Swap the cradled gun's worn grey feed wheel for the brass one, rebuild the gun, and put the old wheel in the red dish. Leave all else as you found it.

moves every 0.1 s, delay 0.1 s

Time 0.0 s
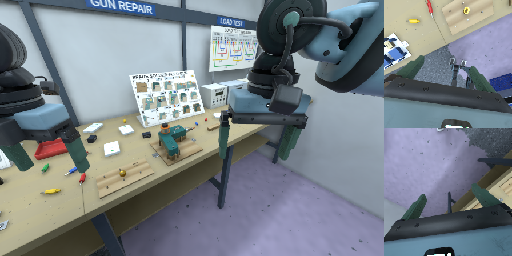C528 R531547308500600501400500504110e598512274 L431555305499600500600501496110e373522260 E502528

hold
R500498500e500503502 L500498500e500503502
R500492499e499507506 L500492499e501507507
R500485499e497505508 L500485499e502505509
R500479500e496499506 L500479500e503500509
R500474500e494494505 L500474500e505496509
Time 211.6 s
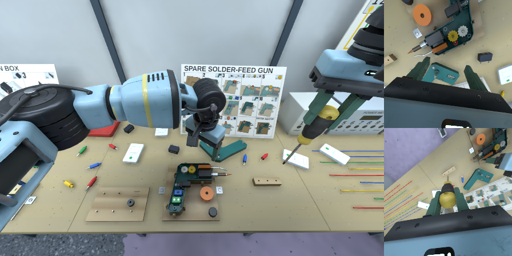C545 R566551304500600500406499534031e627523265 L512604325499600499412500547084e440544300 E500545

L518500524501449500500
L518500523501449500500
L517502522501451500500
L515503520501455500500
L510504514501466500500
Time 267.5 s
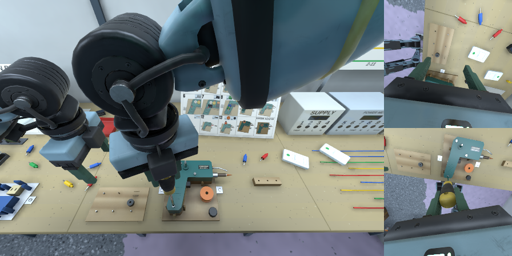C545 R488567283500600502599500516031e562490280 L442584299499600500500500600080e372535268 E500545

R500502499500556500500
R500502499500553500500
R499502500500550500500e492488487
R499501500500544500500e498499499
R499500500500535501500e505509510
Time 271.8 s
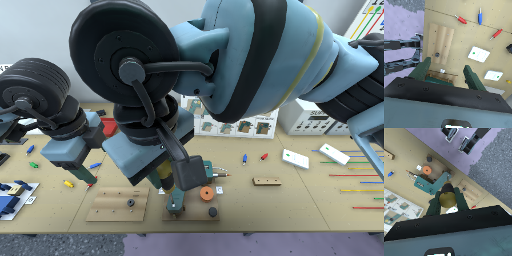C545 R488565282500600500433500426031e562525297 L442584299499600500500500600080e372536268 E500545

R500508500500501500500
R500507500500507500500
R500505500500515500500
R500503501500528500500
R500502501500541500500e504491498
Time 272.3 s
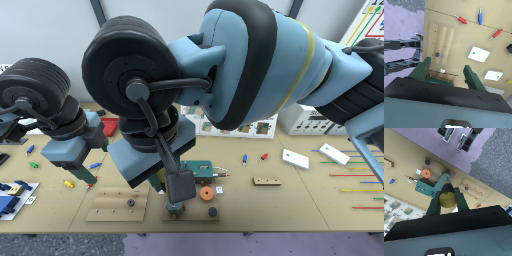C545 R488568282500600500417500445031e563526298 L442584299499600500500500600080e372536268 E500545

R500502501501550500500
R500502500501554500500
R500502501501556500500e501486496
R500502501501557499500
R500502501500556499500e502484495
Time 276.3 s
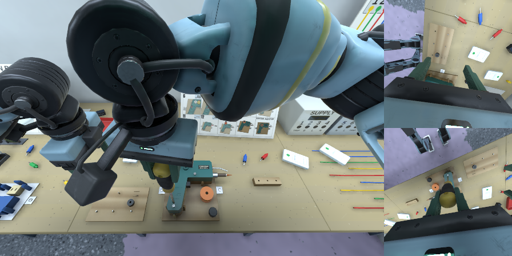C545 R488564282499600500400499495031e562524297 L442584299499600500500500600080e372535268 E500545

R501500500500444500500
R501500499500444500500e498510502
R500500500500446500500e502492498
R500500500500449500500e503489498
R500499500500461500500
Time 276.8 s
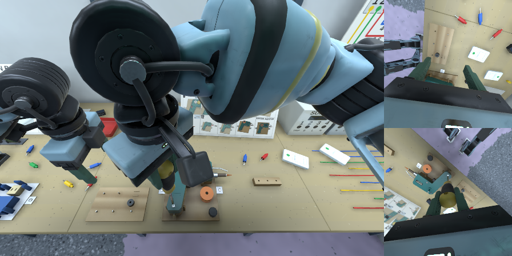C545 R488564282500600500454500411031e562526298 L442584299499600500500500600080e372536268 E500545

R501500500500474500500
R500500500500486500500
hold
hold
hold
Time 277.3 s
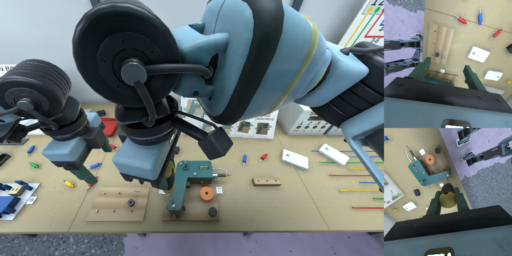C545 R488565282500600500477500403031e562528298 L442585299499600500500500600080e372536268 E500545

hold
R500502500
R500504500
R501507501
R501509501500501500500
R500508500500507500500
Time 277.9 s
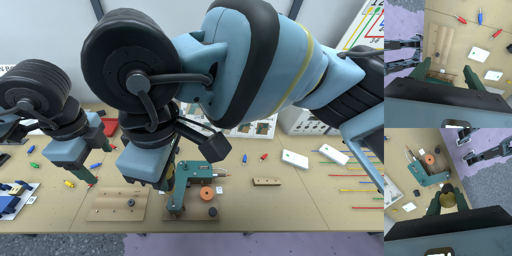C545 R489568283500600500476500403031e562529298 L442585299499600500500500600080e372536268 E500545

R500505500500516500500
R499503500501530500500e502492499
R499502500501543500500
R500502501500551500500
R500502501500555500500e505487497
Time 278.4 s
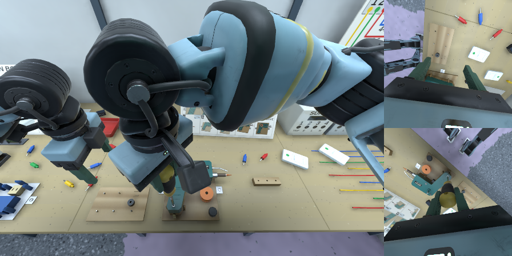C545 R488568282500600500423500436031e563526298 L442584299499600500500500600080e372536268 E500545

R500502501501557500500
R500502500501557500500
R500502501501557499500
R500502501501557499500e500484495
R500502501501557499500
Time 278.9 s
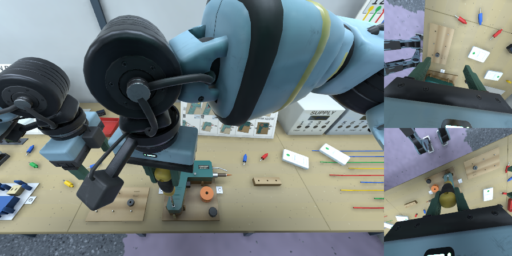C545 R488568282499600500407499537031e564518295 L442584299499600500500500600080e372535268 E500545

R500502501501557499500
R500502501500557499500e500482493
R501502501500557499500
R501502501501558499500
R501502500500557499500
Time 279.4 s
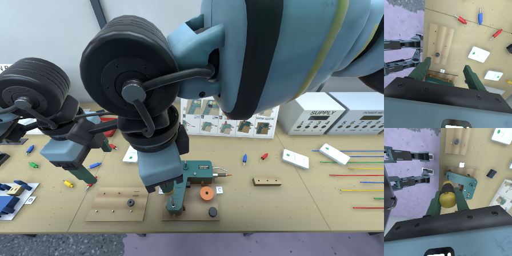C545 R488568282499600501489499599031e564509292 L442584299499600500500500600080e372536268 E500545

R501502500500557499500e498480490
R501502500500557499500
R501502500500557499500
R501502500500557499500e495480488
R501502500500557499500
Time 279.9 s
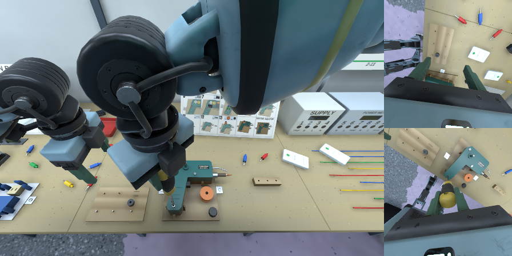C545 R488568283500600502583499556031e563498286 L442584299499600500500500600080e372536268 E500545

R501502500500557500500
R501502499500557500500e494480484
R500502499500556500500
R500502499500556500500
R500502500500554500500
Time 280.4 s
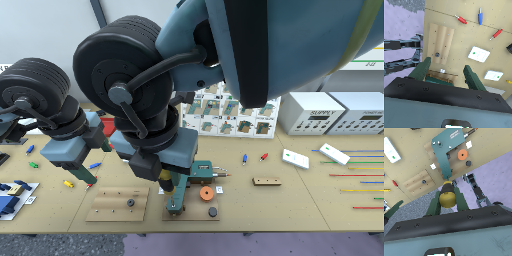C545 R488568282501600501589500454031e560487277 L442584299499600500500500600080e372536268 E500545

R500501500500545500500e496492493
R499499499500532500500e503506506
R499496500500510500500e508516515
R500492500499488501500e511524521
R500491500499468501500e511527522
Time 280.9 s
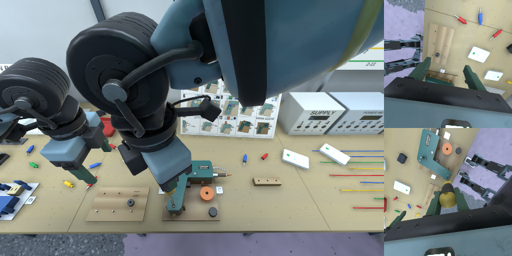C545 R488566282501600501566500425031e562491281 L442584299499600500500500600080e372535268 E500545

R500494500500453500500
R500496501501447500500
R499498500500445500500
R500500500500444499500
R500500500500444500500
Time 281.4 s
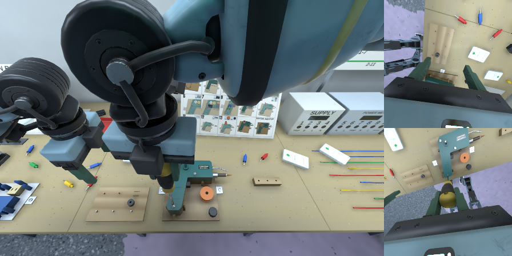C545 R488564283501600502599499513031e564503289 L442584299499600500500500600080e372536268 E500545

R499500500500444500500
R500500500500444500500e499515507
R500500499500445500500
R500500499500448500500e500509504
R500500500500447500500
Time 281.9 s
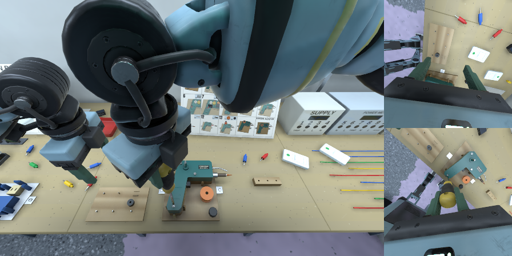C545 R488564282500600502538498593031e564511293 L442584299499600500500500600080e372535268 E500545

R499500500500445500500e499512505
R500500500500444500500
R500500499500444500500
R500501499500444500500
R500500500500444499500
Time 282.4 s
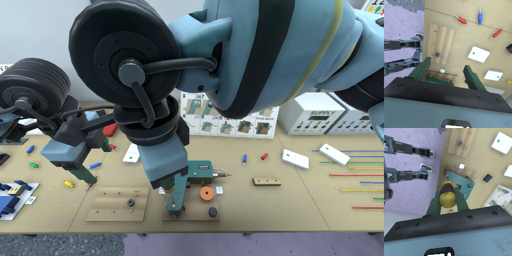C545 R488564282499600501438498578031e563520296 L442584299499600500500500600080e372536268 E500545

R500499500500443499500e496511503
R500500499500443500500
R500500500500444500500
R501500500500444500500e497512503
R501500500499445500500e502500500
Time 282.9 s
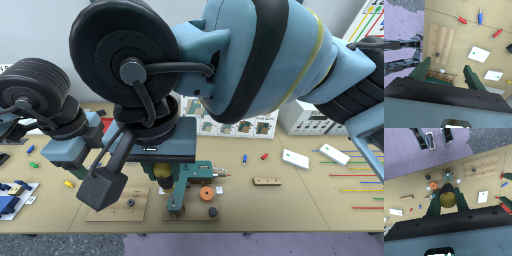C545 R488564282499600501402499482031e562527298 L442584299499600500500500600080e372536268 E500545

R500500500500448500500e503487497
R500500500500460500500e503487497
R501500500500473500500
R500499501500486500500
R500500500
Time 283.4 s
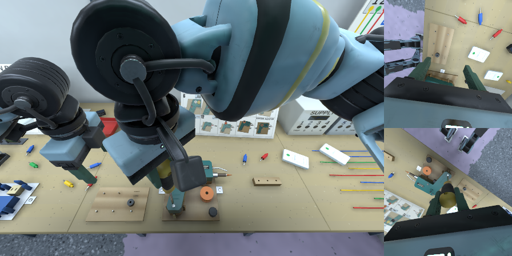C545 R488564282500600500433500426031e563524297 L442584299499600500500500600080e372535268 E500545

R500499500500499500500
hold
hold
R500502500
R500504500
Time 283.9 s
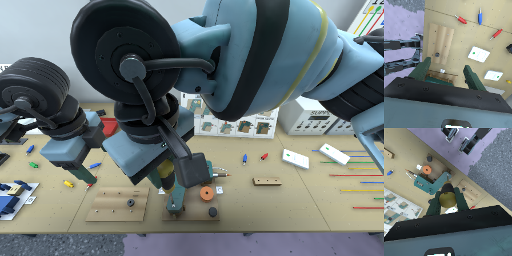C545 R488564282500600500434500425031e563524297 L442584299499600500500500600080e372535268 E500545

R500507500
R500509500500501500500
R500508500500507500500
R500505500500516500500
R500503500501529500500e501492498
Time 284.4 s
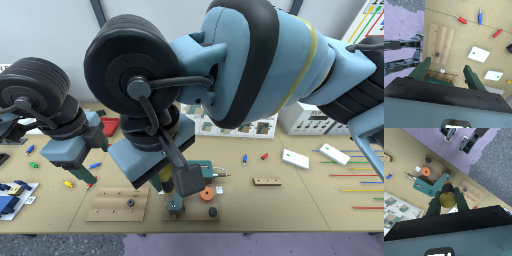C545 R488568282500600500425499433031e563526298 L442584299499600500500500600080e372535268 E500545

R500502500501541500500
R500502501501550500500
R499502501501555499500e501485496
R499502501501557499500
R500502501501556499500
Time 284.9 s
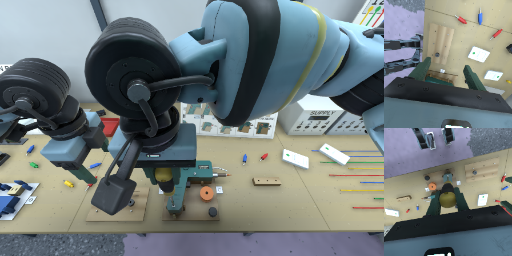C545 R488568282499600500402499520031e564519296 L442584299499600500500500600080e372536268 E500545

R501502501501556500500e502483494
R501502501501557499500
R500502501501557499500
R500502501501556499500
R501502501500556499500e499482492
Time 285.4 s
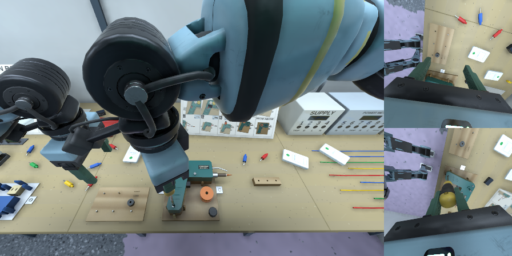C545 R488568283499600501471498596031e564511293 L442584299499600500500500600080e372536268 E500545

R501502501500557499500
R501502500500557499500
R501502500500556499500e496480489
R501502500500556499500
R501502499500556499500
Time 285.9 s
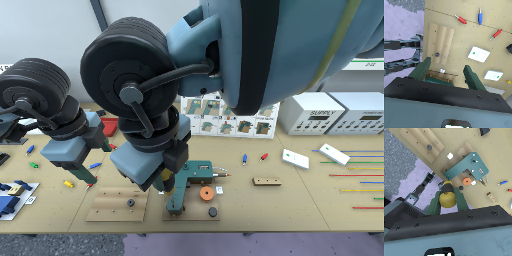C545 R488568283499600501570500571031e564500287 L442584299499600500500500600080e372536268 E500545

R501502499500556499500
R501502499500556499500e493479485
R500502499500556499500
R500502499500553500500
R500500499500541500500e497493494
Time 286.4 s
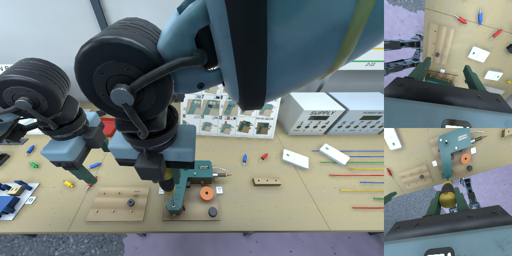C545 R488568283500600502597500475031e561489279 L442584299499600500500500600080e372536268 E500545

R500498500499526500500e502506505
R500495500499504500500e507517514
R500492500499483500500e508524518
R500492500500464500500e506523516
R499494500500452500500e504519513
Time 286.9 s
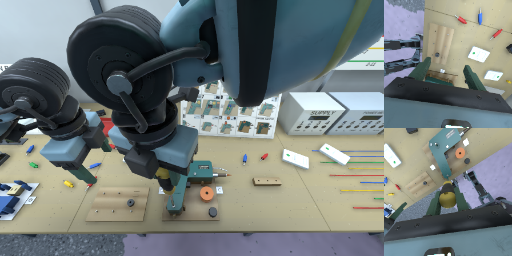C545 R488565282501600501598500482031e563498286 L442584299499600499500501600080e372535268 E500545

R499496500500447500500e502517511
R500498500500444500500e502517510
R500500500500444500500
R500500500500444500500
R500500499500444500500
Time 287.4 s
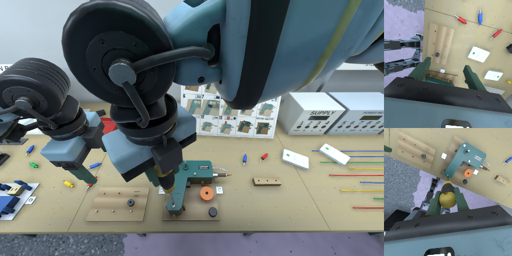C545 R488564283500600502565499576031e564508291 L442584299499600500500500600080e372536268 E500545

R500500499500444500500e498514506
R500500500500446500500e500507503
R499500500500448500500
R500500500500448500500
R500501500500446500500
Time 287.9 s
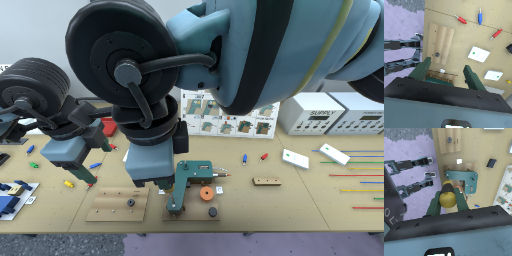C545 R488564283499600502478498598031e564513294 L442584299499600500500500600080e372536268 E500545

R500500500500444500500e498515505
R500500499500443499500
R500500499500444500500
R500500499500445500500e498511503
R501500500500444500500
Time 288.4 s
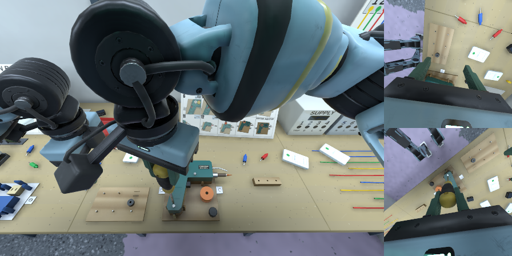C545 R488564282499600501402499518031e563523297 L442584299499600500500500600080e372536268 E500545

R501500500500444499500
R500500500500444499500
R500500500500444500500e497510502
R500500500500446500500e502492498
R501500500500449500500e506481496
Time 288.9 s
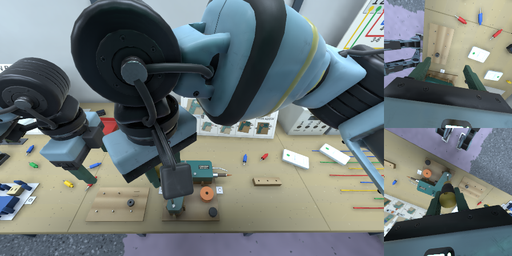C545 R488564282500600501436500423031e562527298 L442584299499600499500501600080e372535268 E500545

R500499500500460500500
R500500500500474500500
R500499501500487500500
R500500500500495500500
hold
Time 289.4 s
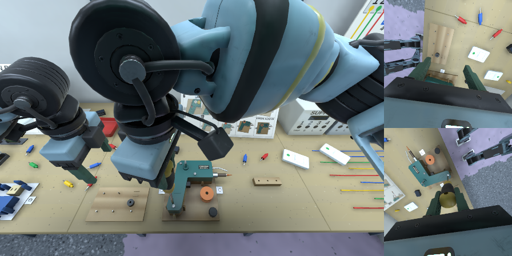C545 R488564282500600501476501403031e562525297 L442584299499600500500500600080e372535268 E500545

hold
hold
R500502500
R501504500
R501507499
R500509499500502500500
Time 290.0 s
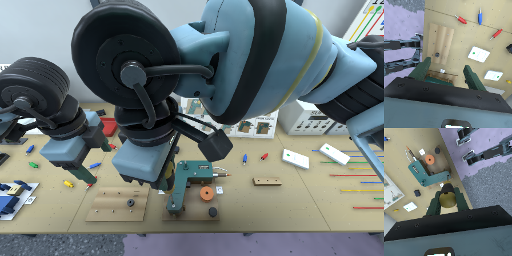C545 R489565282500600501476501403031e562526298 L442584299499600500500500600080e372535268 E500545

R499507500500508500500
R500505500500516500500
R500503500500530500500e503491498
R500502500500543500500
R500502500500552500500
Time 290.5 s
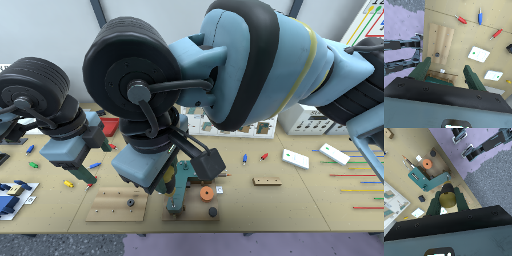C545 R488568282500600501444500417031e563524297 L442584299499600500500500600080e372535268 E500545

R500502500500556500500
R500502501500557500500
R500502501500557500500e501484495
R500502500501557499500
R500502500501557499500
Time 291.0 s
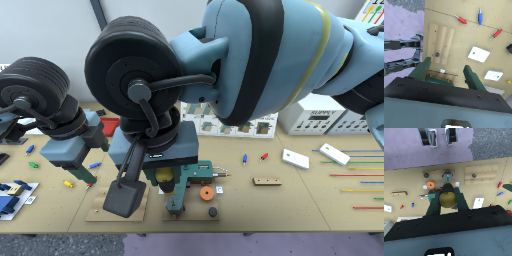C545 R488568282499600500400499509031e564517295 L442584299499600500500500600080e372535268 E500545

R500502501500558499500e499484494
R500502501500558499500
R501502501500557499500
R501502500500557499500e499480491
R501502500500557499500
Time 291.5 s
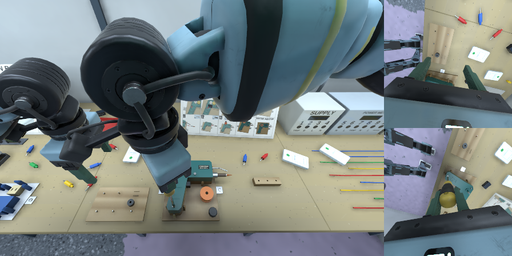C545 R488568282499600501462499592031e564508291 L442584299499600500500500600080e372535268 E500545

R501502500500557499500
R501502500500555499500
R501502500500551499500e496482489
R501502500500539499500
R501502499500526499500
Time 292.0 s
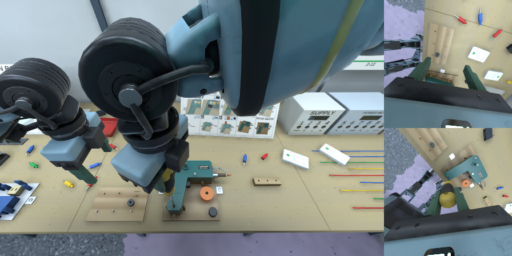C545 R488568282499600502557499582031e563498286 L442584299499600499500501600080e372536268 E500545

R501502499500514499500
hold
hold
R501502500499499499500
R501501500499497499500
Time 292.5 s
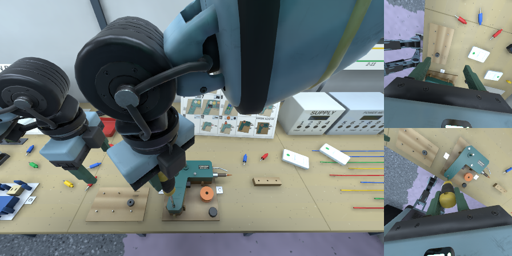C545 R488568282499600502570499571031e563497285 L442584299499600500500500600080e372535268 E500545

R501500500499496499500
R501498499500494499500
R500495499500491500500
R501493500500487499500
R501494503500474499500
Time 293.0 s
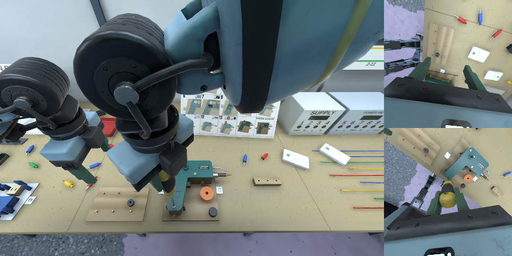C545 R488567282500600502561499579031e564498286 L442584299499600500500500600080e372535268 E500545

R502495505500461500500e505511507
R504495507499452500500e508513508
R507495510499448500500
R509496513500447500500
R510496515500446500500
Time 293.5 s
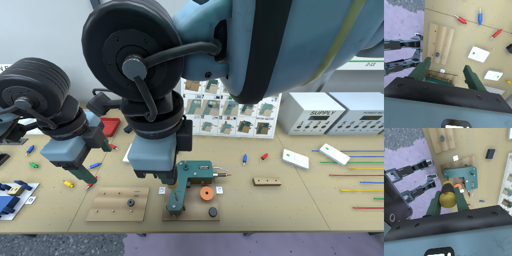C545 R491564286500600501483499599031e568507291 L442584299499600500500500600080e372536268 E500545

R510496517500447500500e512517507
R511497518500447500500e511517506
R512497517500448500500e511516505
R512498517500448500500e509514504
R511499517500448500500
